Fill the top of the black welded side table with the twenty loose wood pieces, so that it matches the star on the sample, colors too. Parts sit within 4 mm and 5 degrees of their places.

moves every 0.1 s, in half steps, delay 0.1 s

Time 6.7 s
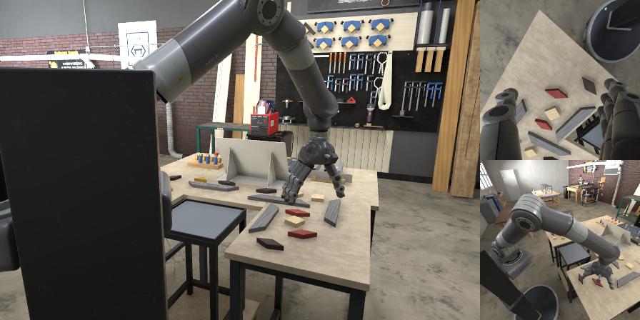C514 R561586488500600500402500478152t500408676i530590678m500590678r470590678e507462427

hold
Ri500503499r500503499
Ri500513494r500513494
Ri500520490r500520490
Ri500527483r500527483
Ri500521485r500521485
Ri500514489r500514489
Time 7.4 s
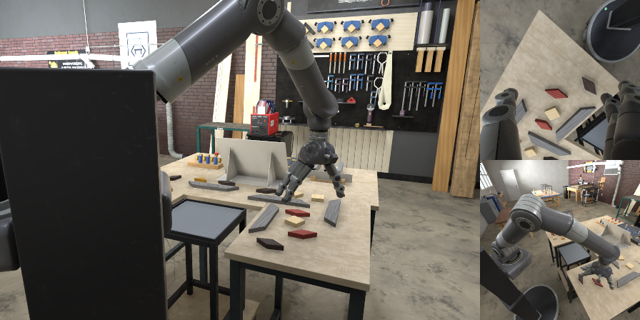C514 R561586488500600500402500478152t500407676i530614665m500590678r470614665e507462427

Ri500507494r500507494
hold
hold
hold
R500498500e497502500
Re495506496
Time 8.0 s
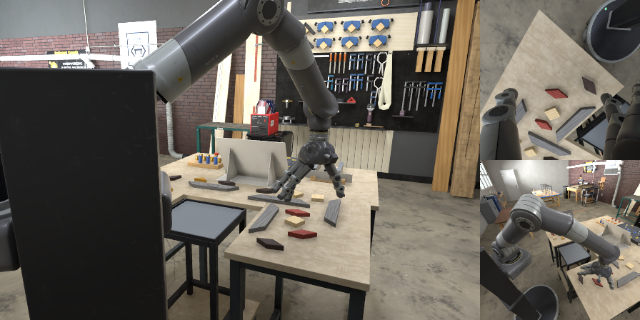C514 R561586488500600500402500478152t500407676i530624657m500590678r470624657e507462427

Re494510495
Re491514494
R500498500e489516496
Re488520494
Re487522493
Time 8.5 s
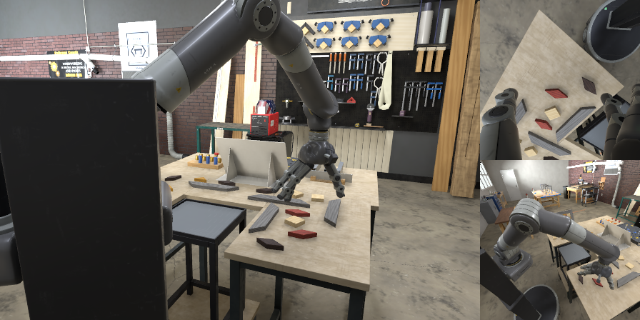C514 R561586488500600500402500478152t500407676i530625657m500590678r470625657e505465426

Re486524495
Re486524495
Re488526494
Re488526494
Re486526495
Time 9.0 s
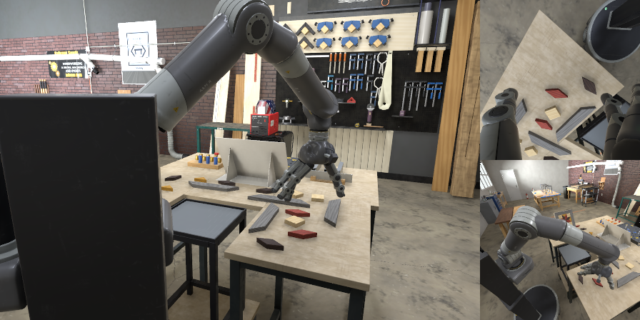C514 R561586488500600500402500478152t500407676i530625657m500590678r470625657e501471424

R500500500e488526497
Re490524497
R500500500e492520496
Re493516498
Re494514499
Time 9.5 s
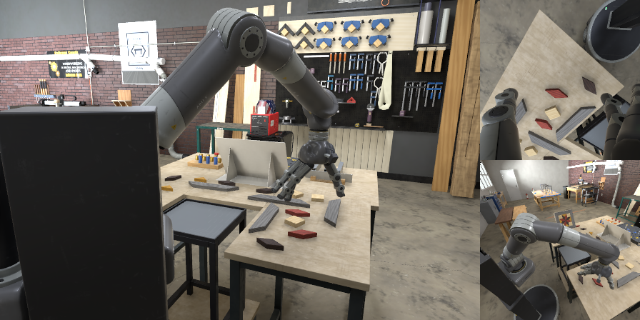C514 R561586488500600500402500478152t500407676i530625657m500590678r470625657e498478423

R500502500
hold
hold
hold
R480504507500510500500t500503500m500497500
R458508514500524500500t500512500m500489500
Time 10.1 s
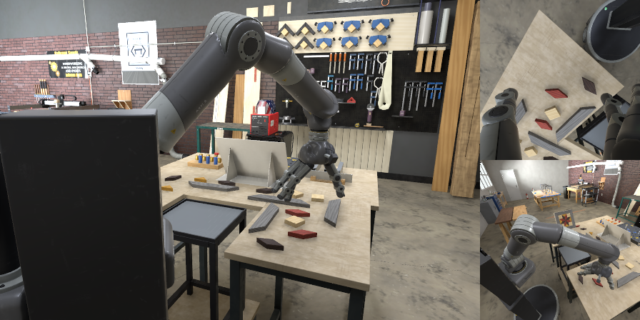C514 R561586488500600500402500478152t500407676i530625657m500590678r470625657e497480422

R433510524499538498500m500489500
R411514532500550500500t500510499m500490499
R403516534500556500500t500508499m500490499
R400516534500558500500t500507500m500489500
R398516535500556500500t500507500m500488500
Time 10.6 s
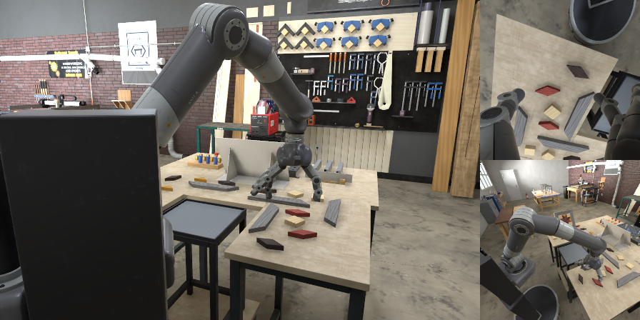C514 R542590495501600500402501518129t500422676i530625657m500574678r470625657e488474427

R401516535500556500500t500507500m500488500
R401516535500558500500t500507500m500488500
R401516535500558500500t500507500m500488500
R401516535500556500500t500508499m500488500
R401516535500556500500t500509500m500488496
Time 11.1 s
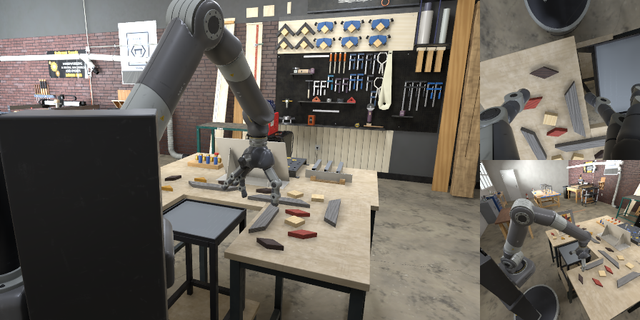C514 R514594505501600499427501568101t500431676i530625657m500556678r470625657e475469434

R401516535500556500500t500510500m500488491
R401516535502556499500t500510500m500493493e465500524
R400516534502558499500t500510500m500495493
R400516534502558499500t500509500m500496493
R399516536500556500500t500511494m500497494
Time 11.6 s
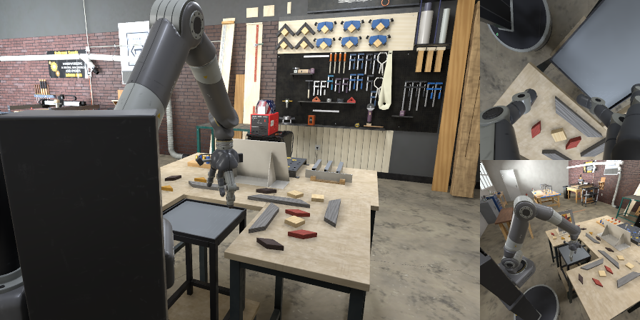C514 R486599515502600499474502597072t500444676i530625657m500540669r470625657e464468441

R399518536500556500500t500512489
R401516535502558499500t500511488m500501500
R403514534502558499500t500508498i500498502m500492497r500498502
R401516535502556499500t500497502i500501500m500500499r500501500
R401518535502556499500t500500497
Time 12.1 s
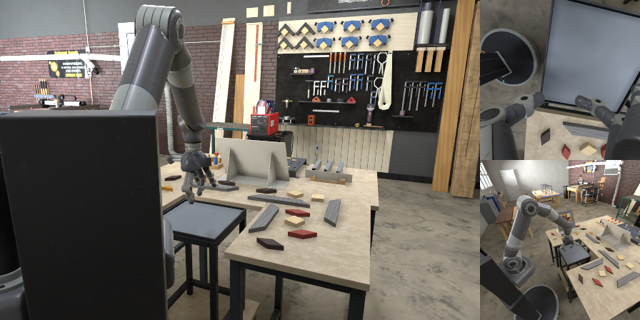C514 R458604525502600498530502595051t500461666i530624657m500536663r470624657e451471451

R401516535503556498500t500502497i500499500m500499500r500499501
R401516535503556498500t500507497i500495504m500490497r500495504
R399516536503558500500t500500497i500501499m500501501r500501499
R401516535503558500500t500498497i500503497e449526532
R403516534503556498500i500503497m500507502r500505496e446528528
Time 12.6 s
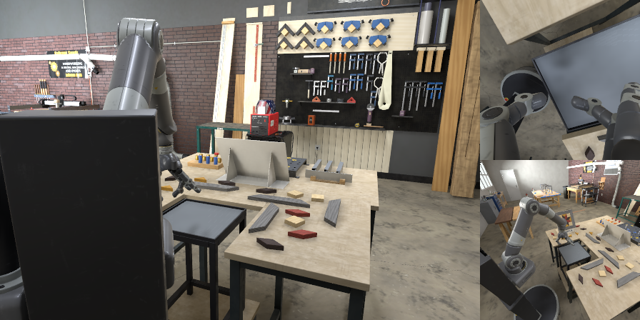C514 R430608535503600497576500565042t500464663i530618663m500530661r470620662e436476461

R401516535503556498500i500505496r500504496
R399516536502558499500i500503497r500502498
R399518536502556499500
R403518534503556498500i500505496
R403516534503556498500i500507494
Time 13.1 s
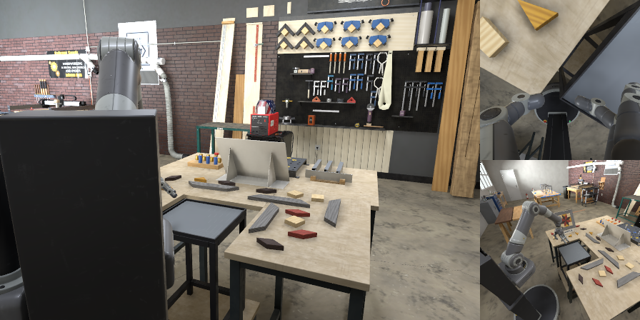C514 R402613545503600496599497514052t500461661i530618663m500537663r470625657e419486469

R401516535503556498500
R401518535503556498500
R403516534504556499500
R410516531504552499500
R425518527504542499500
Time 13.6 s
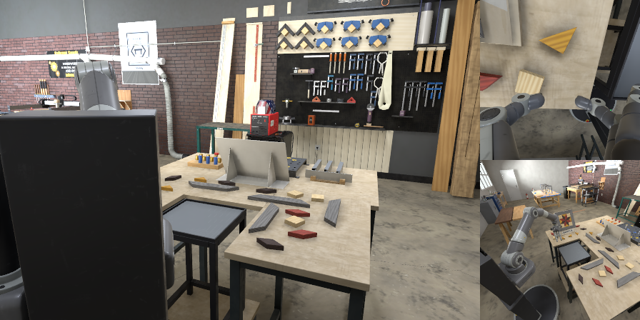C514 R374618554504600496591494459052t500461661i530625657m500537663r470625657e399502475

R444522522502532499500
R468522511501518502500
R488520504501506502500
R498512501
hold
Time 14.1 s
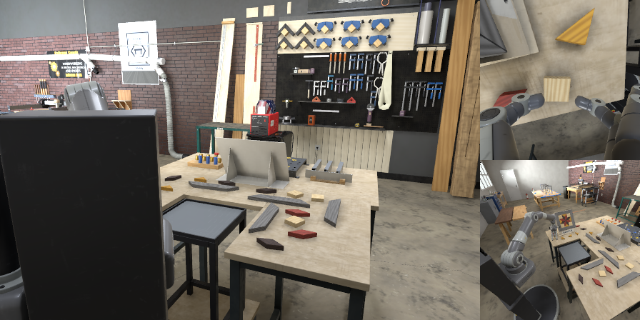C514 R361623559504600496577494437052t500461661i530625657m500537663r470625657e391515478

hold
R502498499
hold
hold
R498510501
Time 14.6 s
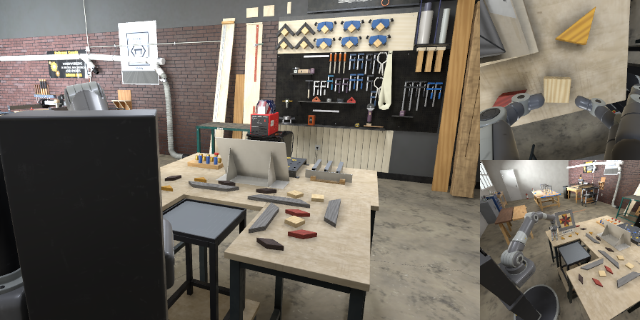C514 R361624559504600496577494437052t500461661i530625657m500537663r470625657e391515478

R495520504
R494528502
R496530501503500500500
R498524501
R500516500
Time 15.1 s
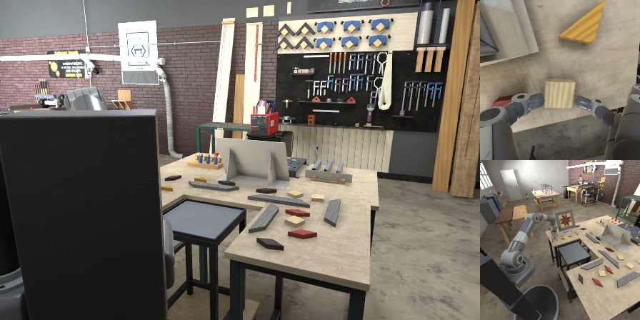C514 R360630560504600497577495437052t500461661i530625657m500537663r470625657e390518479

hold
R500502500
hold
hold
R500500500497502500500t500505497m500495497
hold
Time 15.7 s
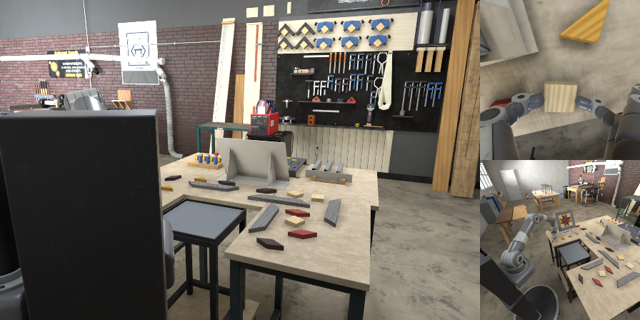C514 R360632560504600497577495437053t500461661i530625657m500537663r470625657e390519479

hold
R498500501t500500501i500499501m500499500r500499501
Rt500501501i500495504m500496500r500493506
R500500500i500492507
Rt500502500i500492506m500495498r500492506
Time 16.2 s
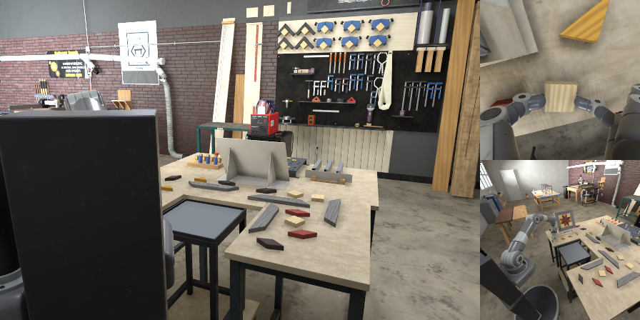C514 R360632560504600496577494436048t500464659i530623658m500535662r470623658e390520479

R500498500i500492506r500492506
Ri500492506r500492506
R500496500i500492505r500492505
R500490500i500493505r500492505
R500484500r500493504
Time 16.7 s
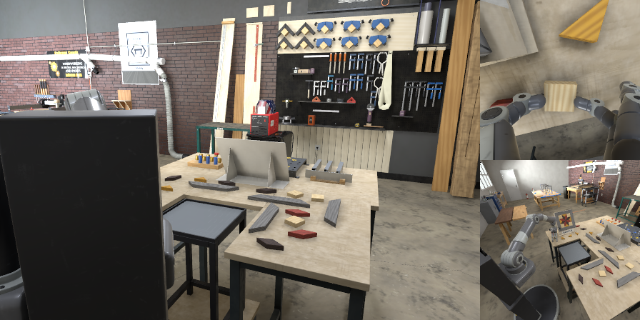C514 R360631560504600496577494436047t500463660i530611668m500534661r470610668e390520479

R500476500i500496502r500493504
R502468499t500503499i500499500r500494503e508480497
R502460499i500499500e509476496
R500458500i500497501
R500468500
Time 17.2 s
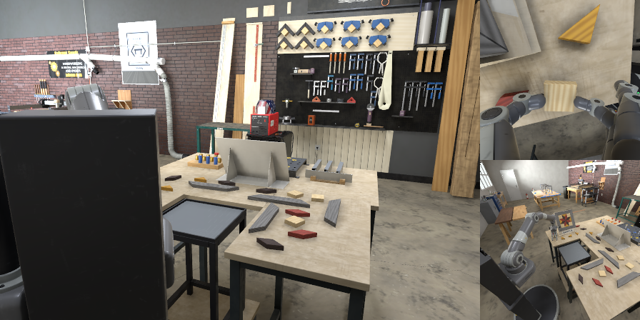C514 R360623560504600496577495436047t500463660i530605671m500534661r470601673e391515478

R500478500i500496502
R500488500
hold
hold
R519500495500498500500
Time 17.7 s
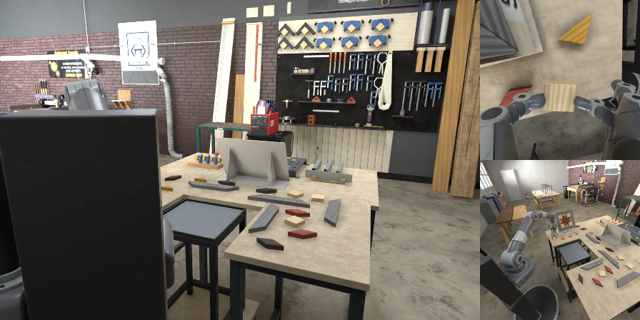C514 R360618560504600496577494436047t500463660i530600674m500534661r470600673e391513477

R543500490500494500500t500502499i500502499m500497499r500502499
R568498483501492502500i500504498r500504498
R589500478501490502500i500505497m500498499r500505497
R596500474500490500500t500501499i500506497r500505497
R601500474500490500500i500505497r500505497
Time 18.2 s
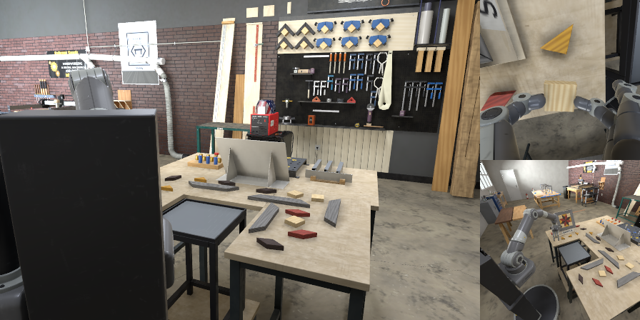C514 R374619556504600497581496441048t500463660i530603672m500534661r470603672e398503475

R601500474500490500500i500504497r500505497
R601498474502488499500i500503498r500504498
R599498475502488499500i500503498r500503498e554462489
R598500473500490500500i500503498m500499500r500502499
R601500474500490500500r500502499
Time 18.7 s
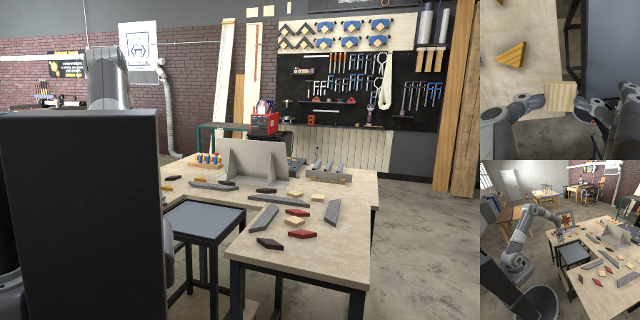C514 R402619549504600499587497450048t500463659i530610668m500534661r470610668e412490471

R599500475500490500500
R595502476500490500500
R587508476499490498500i500501500
R569518482499492498500
R547526489502494499500
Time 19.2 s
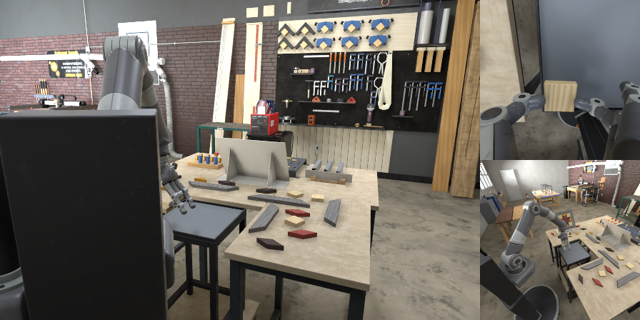C514 R429620542503600500591497460048t500463659i530612667m500534661r470612667e425484469

R525528493
R508522497r500501499
R502512499
hold
hold
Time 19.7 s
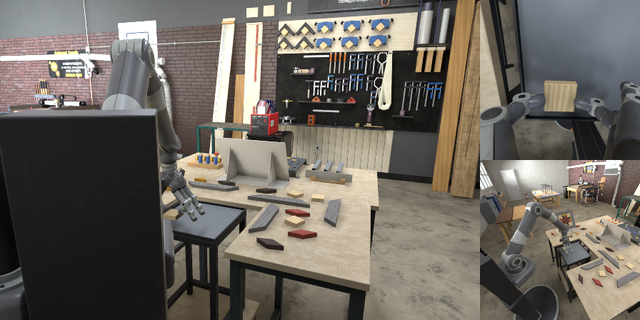C514 R435626540504600501592497462048t500463659i530613667m500534661r470613666e428486471

hold
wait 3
R501508502498500501500
R502516503i500500499
R502518503498500501500
R498518501
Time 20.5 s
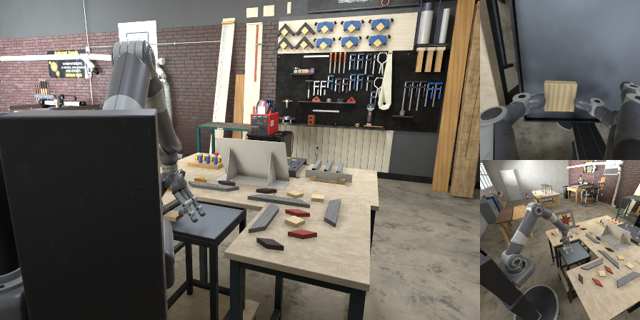C514 R436628541503600500592497462048t500463659i530612667m500534661r470613666e429487472

R500516500
R500512500i500501500
R500506500
hold
hold
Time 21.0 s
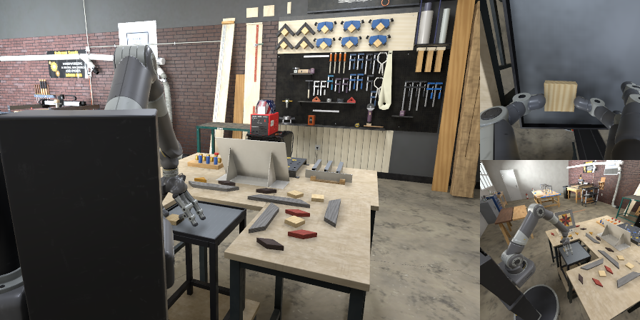C514 R436631541503600499592497462048t500463659i530613666m500534661r470613666e429490474

R500500500
Rm500499500
Rt500499500m500501501
Rt500498503m500502503
Ri500501499
Ri500504497r500504497
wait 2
